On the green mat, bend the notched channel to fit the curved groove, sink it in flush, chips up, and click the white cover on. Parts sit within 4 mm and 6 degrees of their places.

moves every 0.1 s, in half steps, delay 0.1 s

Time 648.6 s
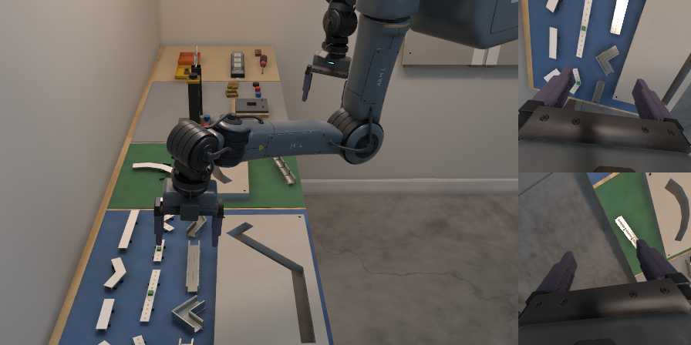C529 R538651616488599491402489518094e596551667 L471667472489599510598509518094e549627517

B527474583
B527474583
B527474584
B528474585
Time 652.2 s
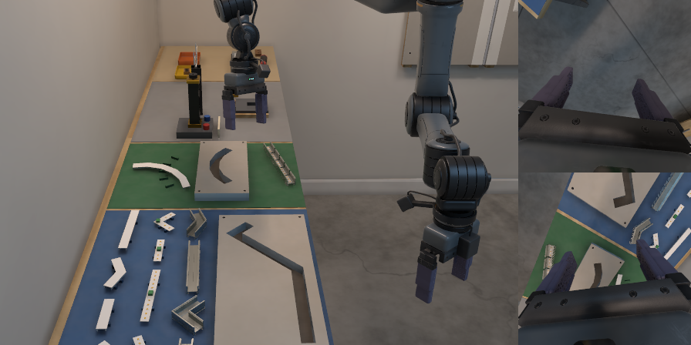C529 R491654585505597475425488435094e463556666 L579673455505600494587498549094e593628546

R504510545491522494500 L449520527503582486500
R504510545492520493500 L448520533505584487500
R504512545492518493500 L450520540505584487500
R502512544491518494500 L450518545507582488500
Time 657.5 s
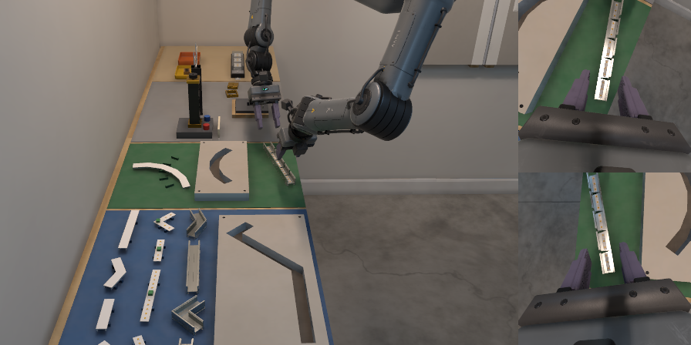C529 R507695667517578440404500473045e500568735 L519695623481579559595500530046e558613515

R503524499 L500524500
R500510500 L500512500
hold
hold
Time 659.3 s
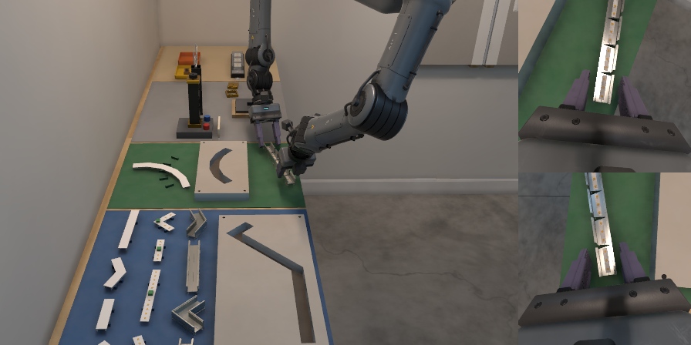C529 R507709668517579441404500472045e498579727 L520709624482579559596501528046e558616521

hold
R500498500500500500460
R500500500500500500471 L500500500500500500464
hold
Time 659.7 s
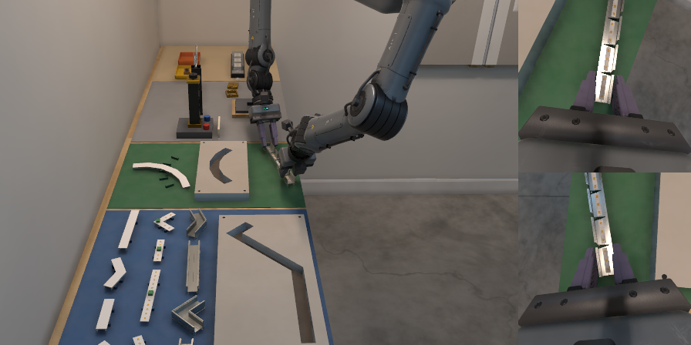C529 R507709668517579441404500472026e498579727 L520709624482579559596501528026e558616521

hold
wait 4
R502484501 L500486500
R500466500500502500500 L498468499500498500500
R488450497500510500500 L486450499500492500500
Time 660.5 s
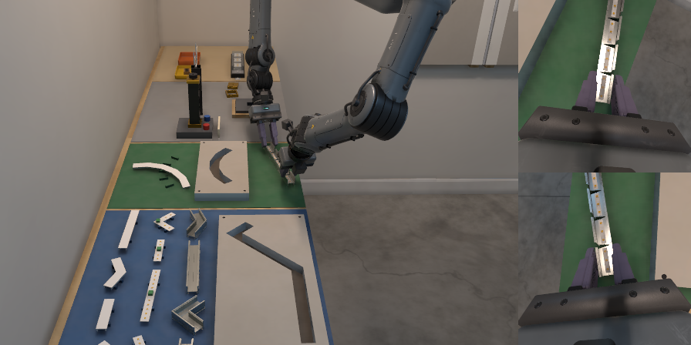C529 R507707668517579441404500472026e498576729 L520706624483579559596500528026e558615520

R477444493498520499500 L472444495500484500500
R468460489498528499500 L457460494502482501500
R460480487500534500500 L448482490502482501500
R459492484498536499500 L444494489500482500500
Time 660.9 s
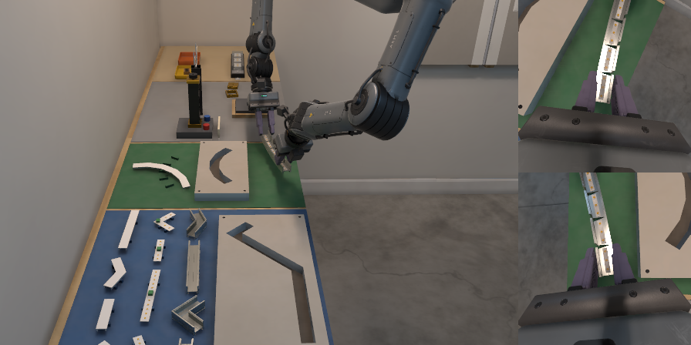C529 R502697666508579439401500487026e501570734 L513697623477579557593500537026e557614517

R459498484498536499500 L443498491500480500500
R459500484498536499500 L445500491500480500500
R460498482499536502500 L445500491500482500500e497504514
R460498482499534502500 L445500491499482502500e496504516
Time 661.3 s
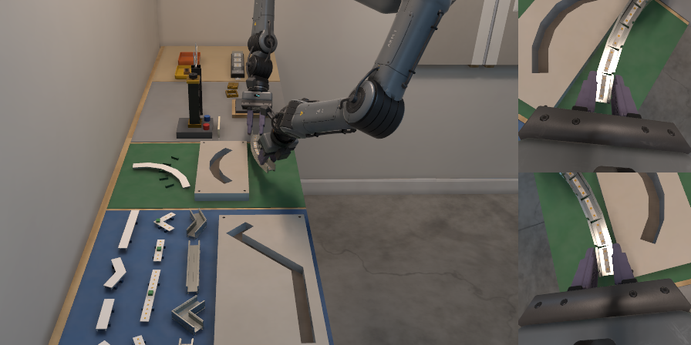C529 R493697662492579439401500514026e502572734 L501697620470579553587500549026e555614520

R458500481500534500500 L445500491500482500500e492502516
R458500481498536499500 L443500491500482500500e487502516
R458500481498534499500 L442500490499484502500e485500518
R452500479500532500500 L438500489499486502500e482498519
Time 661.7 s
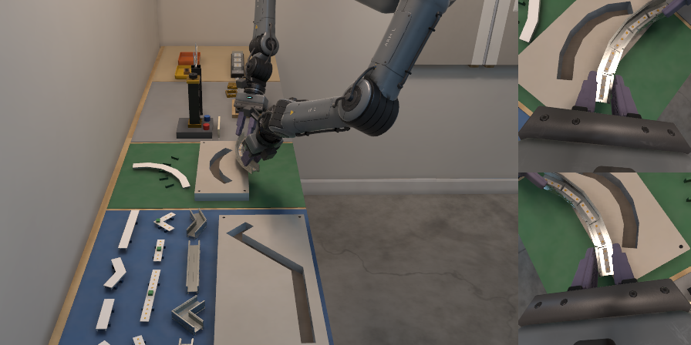C529 R484697659476579443408500539026e502575733 L489697618463579549580500560026e552614523

R444502478500530500500 L430502486500488500500e474494522
R445508481500520500500 L432510486e471494525
R452514485500510500500 L444514489499500502500e473494526
R471518491 L471518493
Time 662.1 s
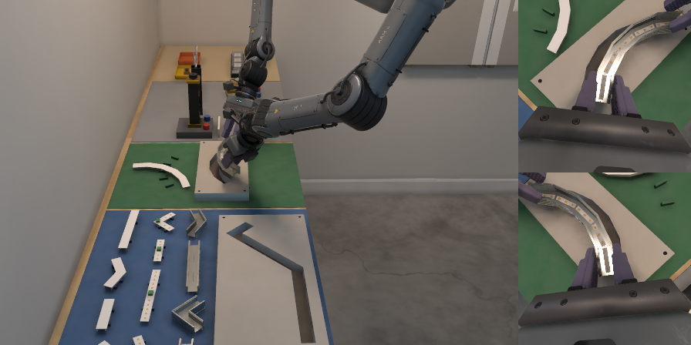C529 R472698654467579448416500554026e499579729 L474698615461579547577500564026e546613528

R491518496 L490518498
R502512501500502500500
L502504501
L498500499500498500500
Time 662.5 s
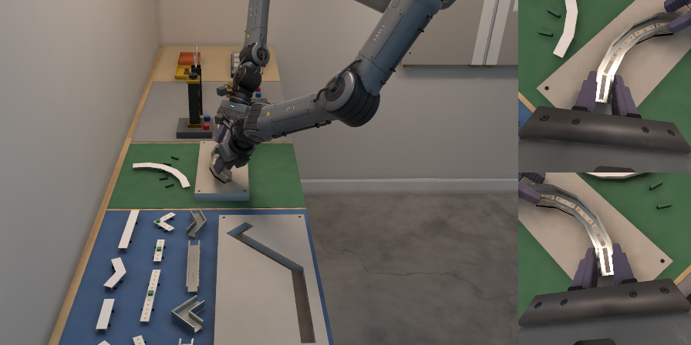C529 R470701654466579448416500555026e499581727 L472701615461579547577501563026e545613530

hold
hold
R498500499
R496504499 L498502499
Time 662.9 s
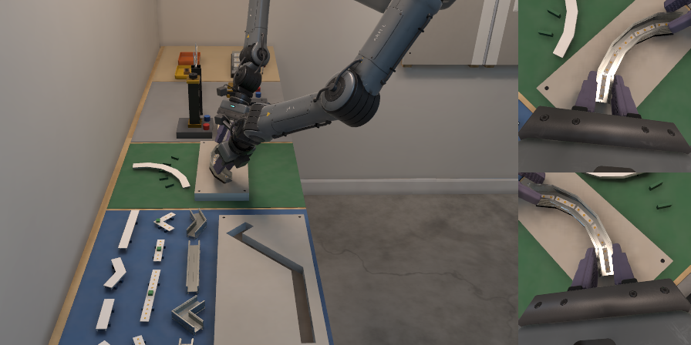C529 R470701654466579448416500555026e498581727 L472701614461579547577500564026e545613530

R496506499 L498506499
R498510499500502500500 L499510502500498500500
R500510500 L499510502
R500510500 L500510500
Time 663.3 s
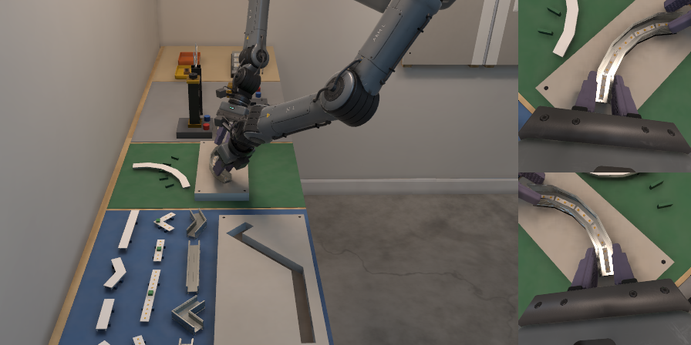C529 R470703653466579448416500555026e498582726 L472703614460579547577500564026e545613531

R499510497 L500510500
R501510498 L500510500
R500510500 L499510502
R500510500500502500510 L499510502500500500510
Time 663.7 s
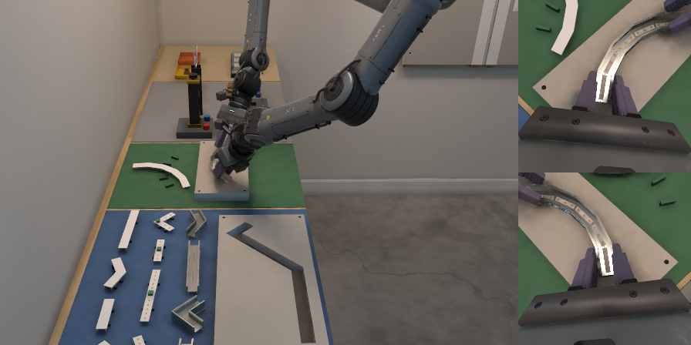C529 R469705653466579448416500555026e498584725 L472705614460579547577501564026e545613533

R500506500500502500509 L500506500500500500509
L500502500
R498500499
hold
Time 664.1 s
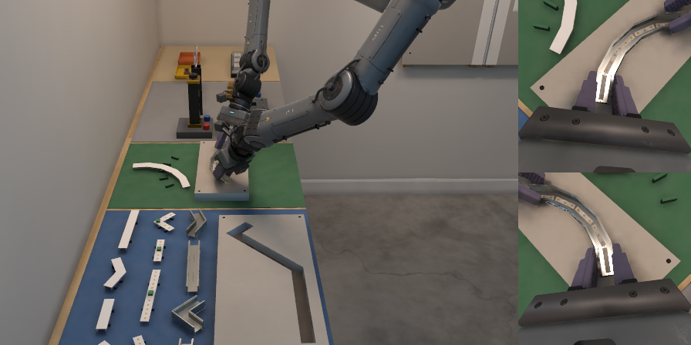C529 R469706653466579448417500555034e498585724 L472706615461579547577500564035e545614533

hold
hold
hold
R500480500 L500486500
R494462498500506500500 L500470500500500500525
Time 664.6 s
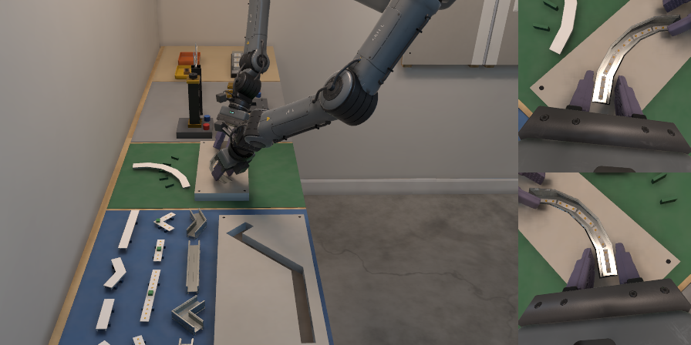C529 R470706653466579449417500556035e498585724 L472706615461579547577500564035e545614533

R471454486499524502500 L501452498
R450456474500544504500 L504444495
R441472468502558505500 L507446494502502501500
R443490471502562505500e486536460 L509452495
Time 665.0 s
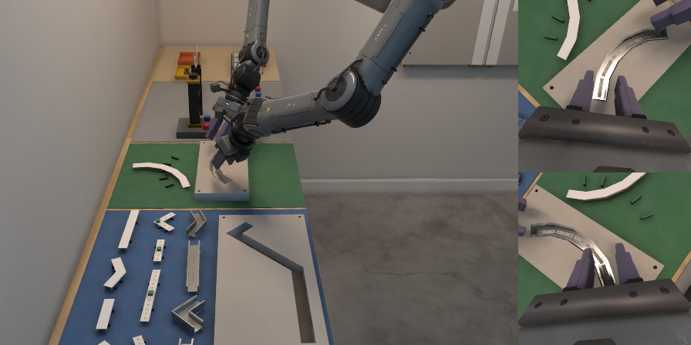C529 R462696649453578458432498573035e498581726 L472695614460579547577501564039e545612527

R444498472504562506500 L513458490
R442498473505562504500 L518460488502502501500
R446500474505564504500 L524468484
R447500475505564504500 L530476479502502501500
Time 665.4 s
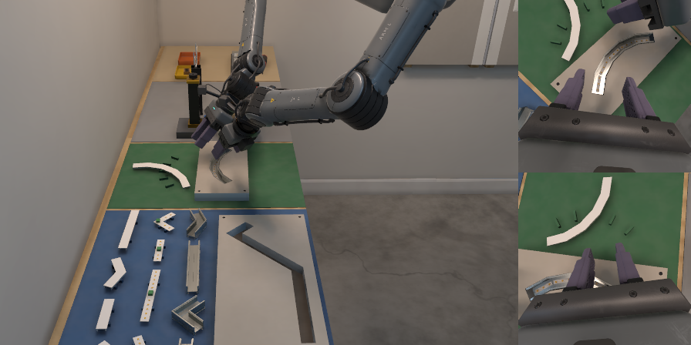C529 R449696643437577487474495596035e495590716 L476686612461578549578500563060e547610520

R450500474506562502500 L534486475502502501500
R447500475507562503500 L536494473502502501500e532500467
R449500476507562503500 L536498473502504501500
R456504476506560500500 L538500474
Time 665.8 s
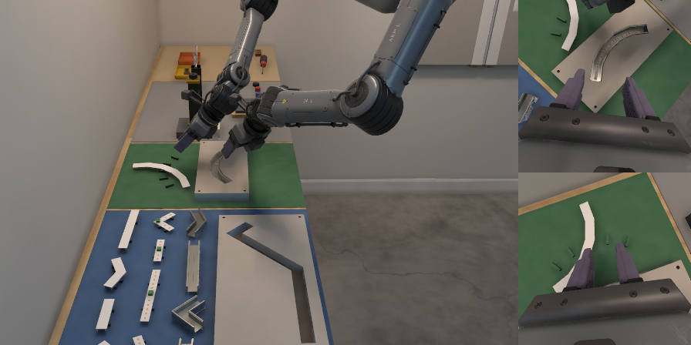C529 R436696637438575525527490596035e497606695 L484683606461577551579500561060e554609510

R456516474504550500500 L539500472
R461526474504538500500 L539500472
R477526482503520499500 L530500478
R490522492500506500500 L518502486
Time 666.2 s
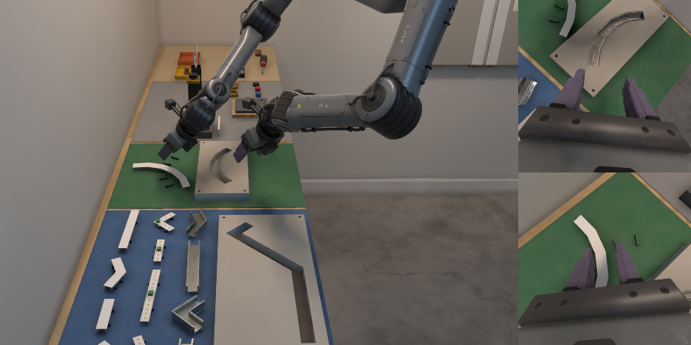C529 R429700632449574543553487584035e498612677 L491683600461577551579500561060e560607505

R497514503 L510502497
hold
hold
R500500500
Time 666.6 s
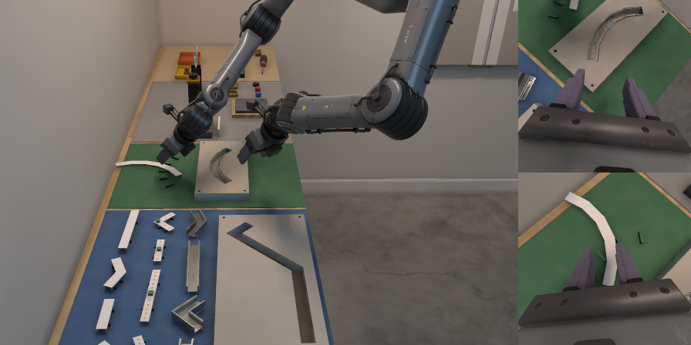C529 R428702632449574544554487583035e498612672 L493683599461577551580500561060e562607503

R499500502
R489502511500498500500
R477502521497494501500
R464502531493482502500
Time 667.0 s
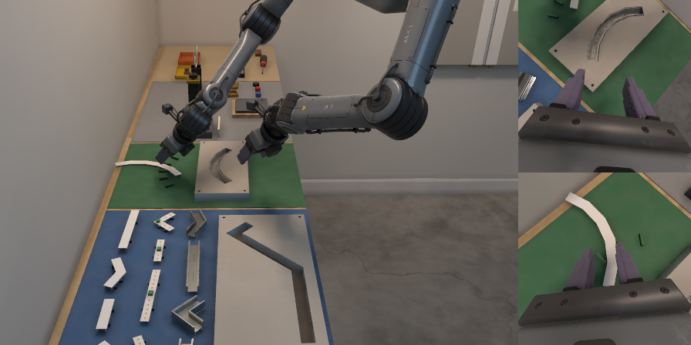C529 R426702634448574542552488585035e498612673 L493683599461577551580500561060e562607503

R458504537488470502500
R465506529486468503500
R476506516487472501500
R486504508491482501500
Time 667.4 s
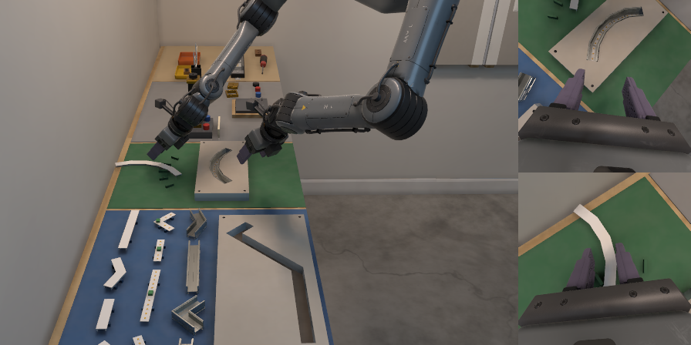C529 R419703640440576525535496594035e496609684 L493683599461577551580500561060e562607503

R491504505496490500500
hold
R499500502
hold
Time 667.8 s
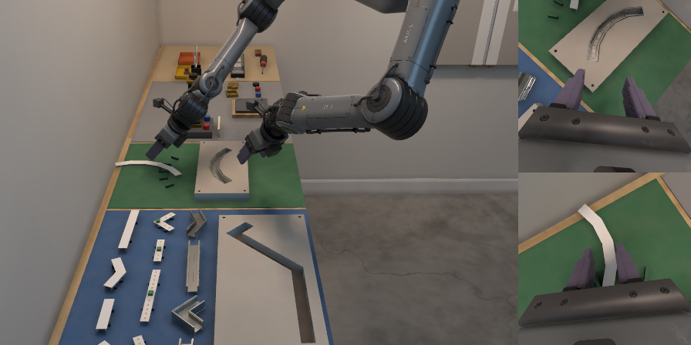C529 R418704641439577519528499596035e496608688 L493683599461577551579500561060e562607503

hold
R491502507
R484504513499498502500
R484516513
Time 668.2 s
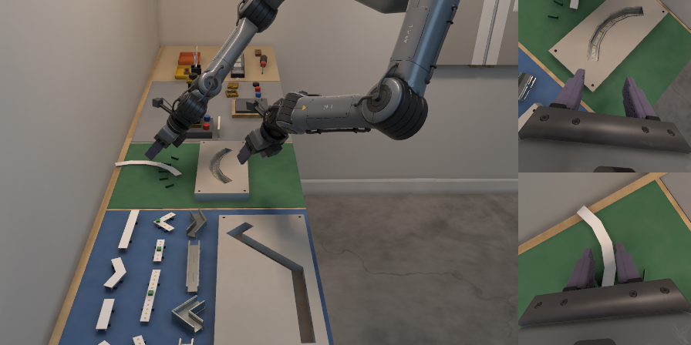C529 R416704642439577519528499596035e496608688 L493683599461577551579500561060e562607503

R490528509
R496530500
R498524499
R499516502
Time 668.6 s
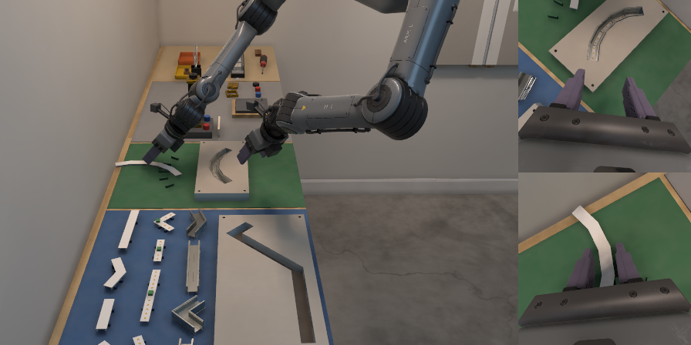C529 R414710644438576518527499596035e496609683 L493683599461577551579500561060e562607503

R500510500
hold
hold
R502500501500500500481
hold
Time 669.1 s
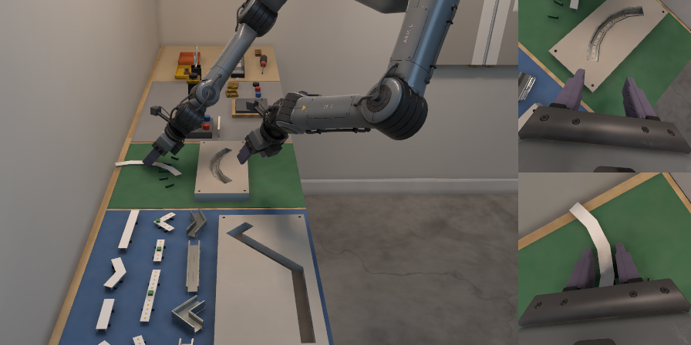C529 R414711644438576518527499596035e496609682 L493683599461577551579500561060e562607503

hold
hold
hold
hold
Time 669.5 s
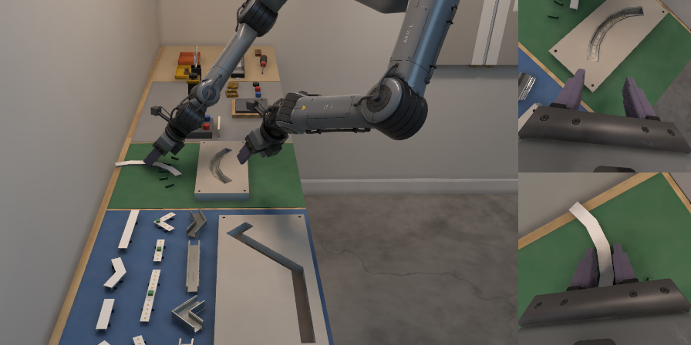C529 R414712644438576518527499596020e496609682 L493683599461577551579500561060e562607503

hold
R500500500500500500494
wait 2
R500484500
R501466498500498500500
R510448497500488500500
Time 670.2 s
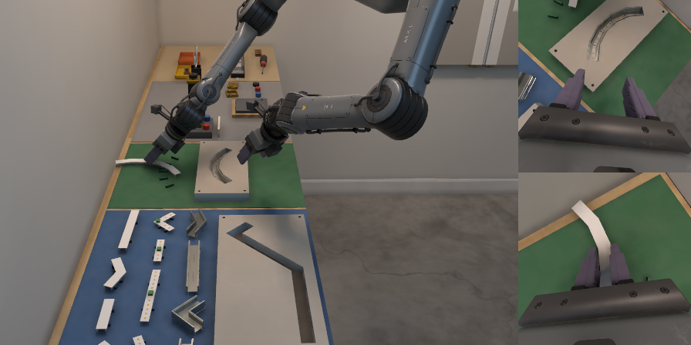C529 R415708643438576518527499596020e495608686 L493683599461577551579500561060e562607503

R526438493500476500500
R540454492500460500500e506468584
R544478487498448499500
R547494484498444499500 L500500500
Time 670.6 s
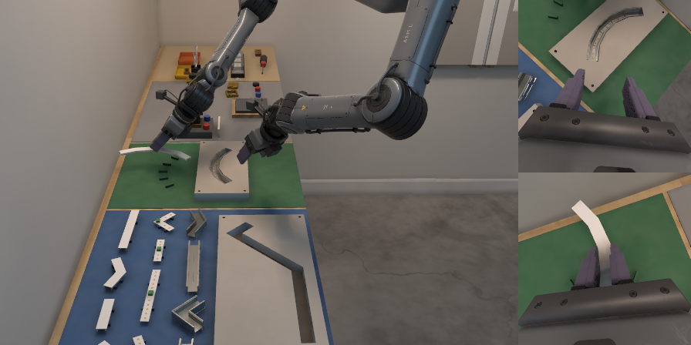C529 R421698642436576503504499600020e496603699 L493683599461577551580500561060e562607503

R546498486500444500500
R544500485500442500500
R544500487498442499500
R546500488498444499500
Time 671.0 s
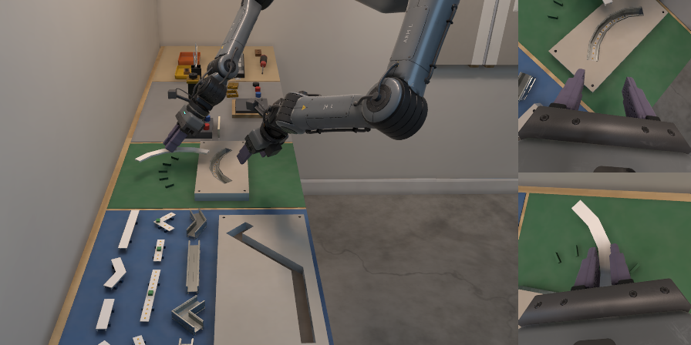C529 R431698639440576476462499592020e496596710 L493683599461577551580500561060e562607503

R547502489500444500500
R546502486500444500500
R546500486498444499500
R547500489498444499500
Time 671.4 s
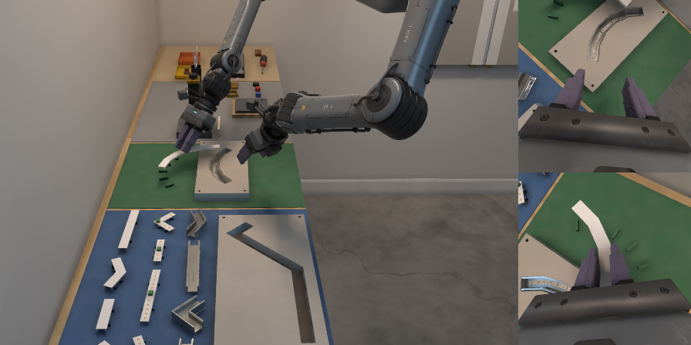C529 R443698635458576450423500564020e495590717 L493683599461577551580500561060e562607503

R547500490500444500500
R547500490501442498500
R547500490501442498500
R549502489500444500500
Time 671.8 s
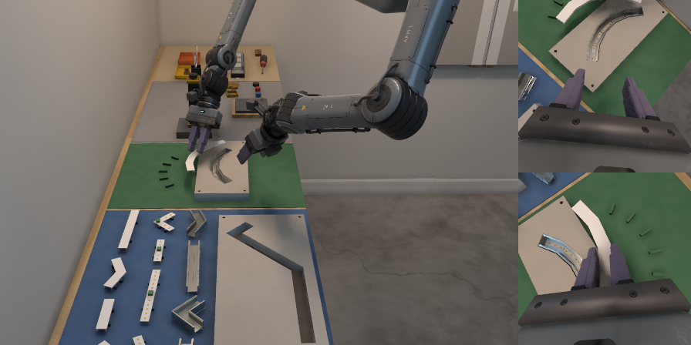C529 R453698634484576438403500525020e492586717 L493683599461577551579500561060e562607503

R554506489500448500500
R551516490500458500500
R544524492501470498500
R528526494501484498500
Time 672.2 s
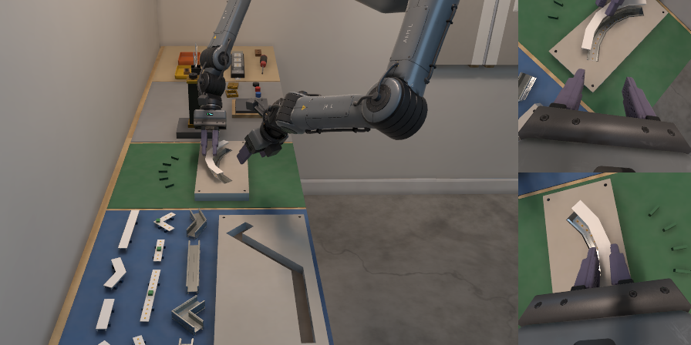C529 R464701631504576436400500493020e489586712 L493683599461577551579500561060e562607503

R510522497
R502514501
hold
hold
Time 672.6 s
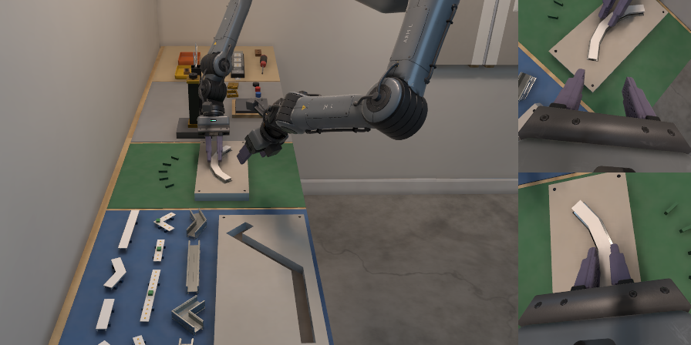C529 R466704631506576436400500491020e489588710 L493683599461577551579500561060e562607503

hold
R497500501499500502500
R496502500
R497504501
R498504499
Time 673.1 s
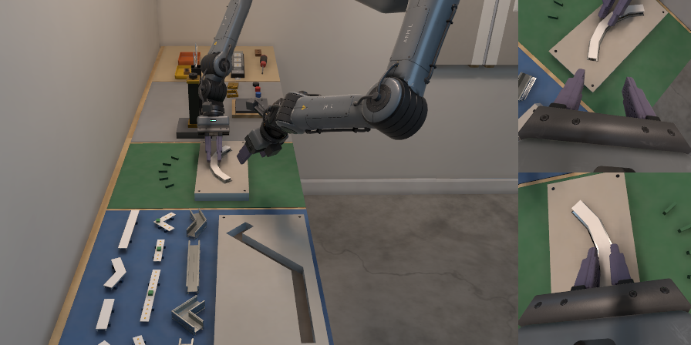C529 R465705631505576436400499491020e489588710 L493683599461577551579500561060e562607503

R501506498
R501506498
R500504500
R499502502500500500510
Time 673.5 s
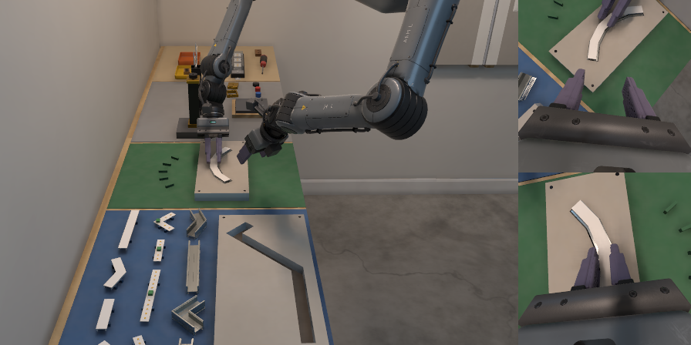C529 R465706631505576436400500491020e489589709 L493683599461577551579500561060e562607503

R499502502500500500508
hold
R500500500
hold
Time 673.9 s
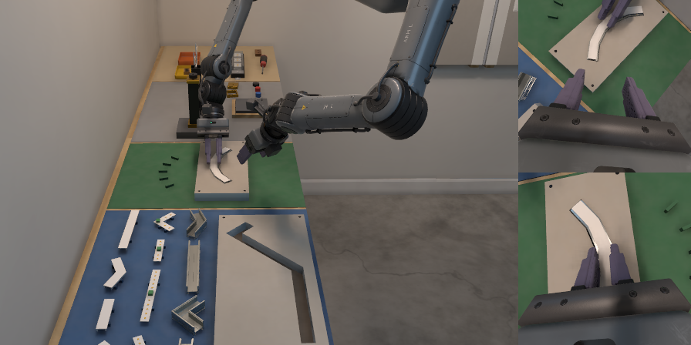C529 R465706631505576436400500491028e489589709 L493683599461577551579500561060e562607503

hold
hold
R500492500500504500500
R500486500500508500472
R500490500
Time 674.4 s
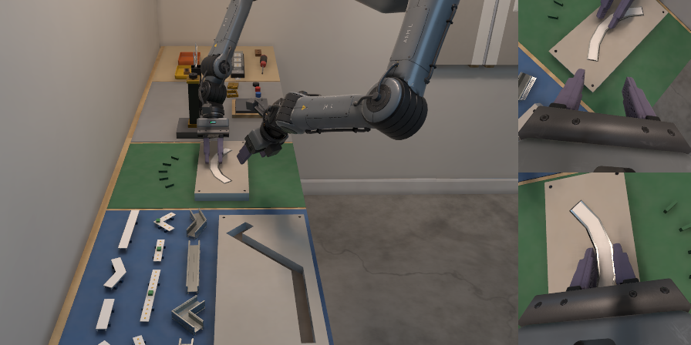C529 R465705631504576435400499493028e489588711 L493683599461577551579500561060e562607503

hold
hold
hold
hold
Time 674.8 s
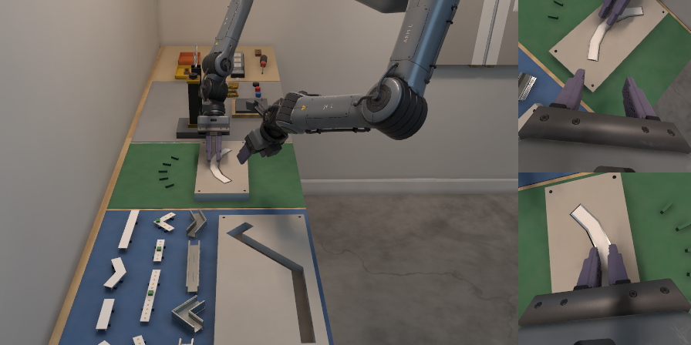C529 R465704631503576435400499495001e489588711 L493683599461577551579500561060e562607503

hold
R500506500
R500510500
R500512500
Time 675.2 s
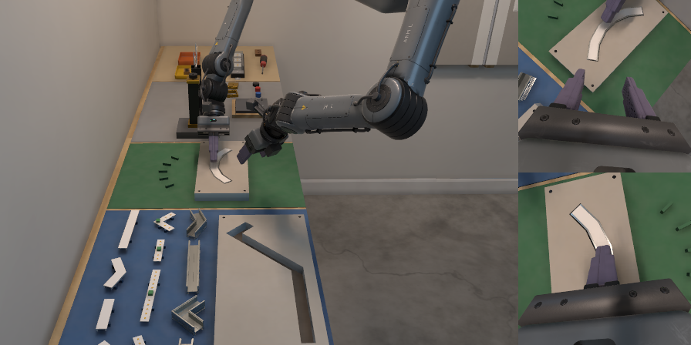C529 R465705631503576435400499495000e489589710 L493683599461577551579500561060e562607503

R500512500
R500510500
R502514501
R502516501
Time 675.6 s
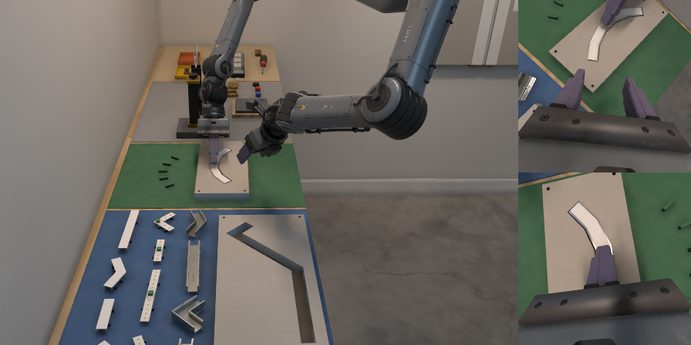C529 R465706631503576435400500495000e490590710 L493683599461577551579500561060e562607503

R502520501
R500520500
R500522500
hold
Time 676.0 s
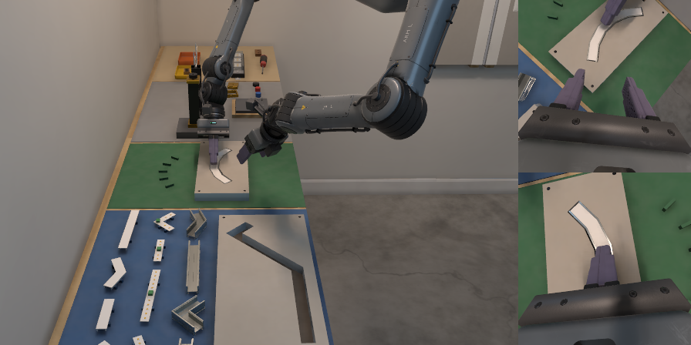C529 R465706631504575434400500494000e490590709 L493683599461577551580500561060e562607503

hold
R500504500
R502484501504502501540
R504444501502500501540
R503412508502500501540
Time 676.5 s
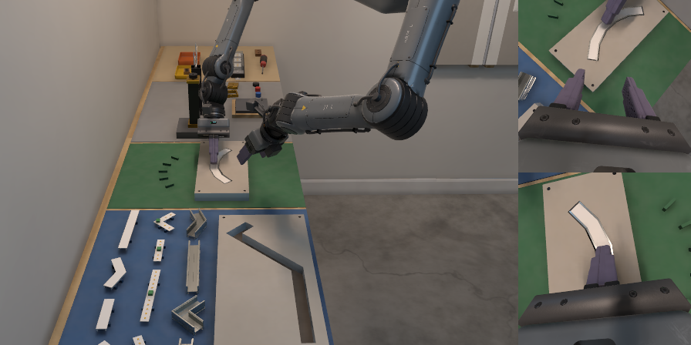C529 R465705631503576435400500495000e490589711 L493683599461577551579500561060e562607503

R510404523502500501540
R524414537500500500540
R540446557498500499540
R551476572498500499532
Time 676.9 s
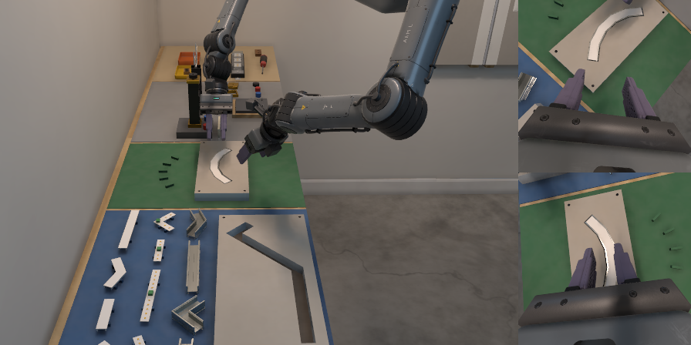C529 R468686636503577436400499495038e492575724 L493683599461577551579500561060e562607503

R552494570
R542498557
R528500539
R516502526
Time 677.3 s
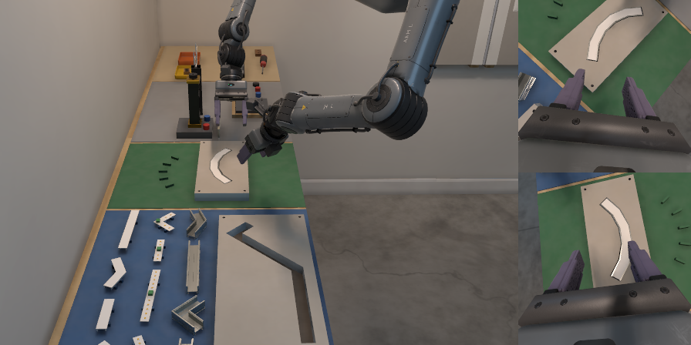C529 R479683651503576435400499495070e501568735 L493683599461577551580500561060e562607503

R508502512
R503500503
hold
hold
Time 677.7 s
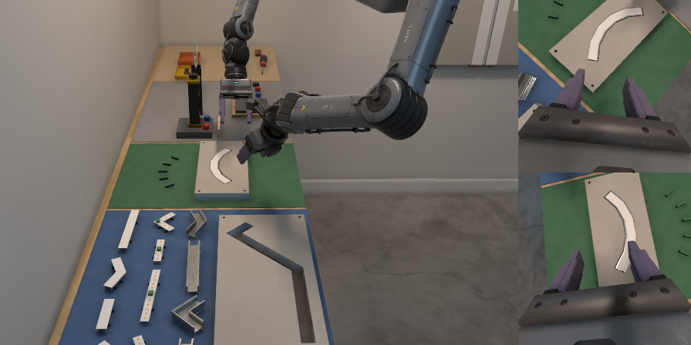C529 R480683654503576435400500495070e502567736 L493683599461577551579500561060e562607503

R498500499
hold
hold
hold
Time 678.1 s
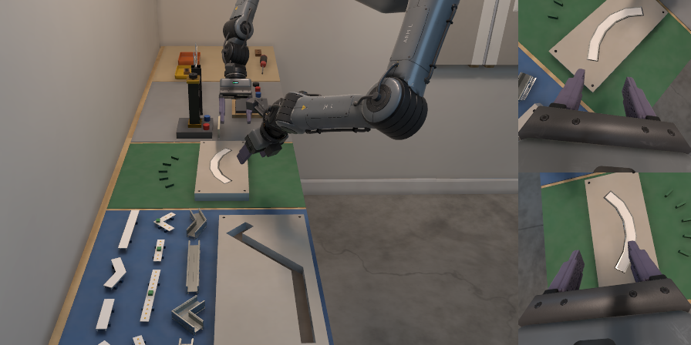C529 R480683654503576435400500495070e501567736 L493683599461577551579500561060e562607503

hold
hold
hold
hold
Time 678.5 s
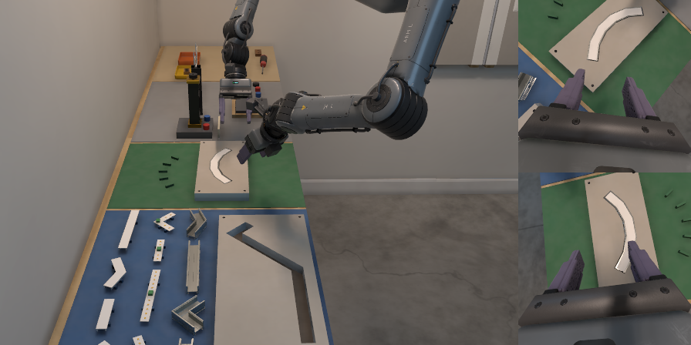C529 R480683654503576435400500495070e501567736 L493683599461577551579500561060e562607503

done
